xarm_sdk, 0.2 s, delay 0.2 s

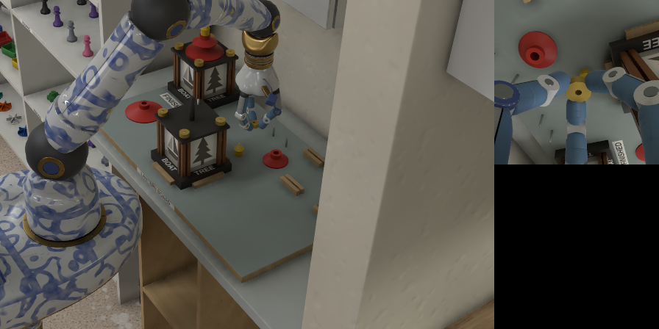R 513 -3 147, 1 0 -100, -66 75 -1, 16, tips 0 -15 146, 14 8 146, -14 8 146. Base. Camera -397 -1144 1173, 49 62 -62, 81 -58 5
arm.set_servo_cartesian([513.2, -3.1, 146.6, -179.6, 0.2, -138.8])
arm.set_gripper_position(94)
arm.move_thumb(0.0, -14.8, 146.2)
arm.move_index(14.4, 8.3, 145.7)
arm.move_middle(-14.1, 7.7, 146.2)
base.move(0.0, 0.0, 0.0)

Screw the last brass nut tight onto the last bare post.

arm.set_servo_cartesian([484.4, 55.6, 175.6, -179.8, 0.4, -92.1])
arm.set_gripper_position(4)
arm.move_thumb(0.0, -5.7, 141.9)
arm.move_index(2.3, 1.6, 139.5)
arm.move_middle(-2.3, 1.7, 140.2)
